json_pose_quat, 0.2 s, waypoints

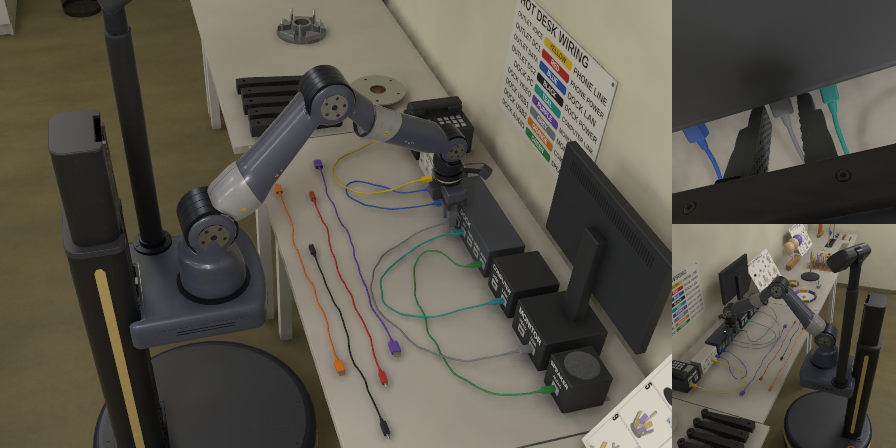R 637 41 48, 13 0 -99, -3 -100 0, 24. Base. Camera -38 -1305 1280, 21 73 -65, 96 -26 2
{"arm": {"position": [0.637, 0.041, 0.048], "rotation": [0.000, -0.998, 0.015, -0.064], "gripper": 0.024}, "base": [0.000, 0.000, 0.000]}

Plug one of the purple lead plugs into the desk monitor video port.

{"arm": {"position": [0.614, 0.022, 0.064], "rotation": [-0.006, -0.995, 0.076, -0.072]}}
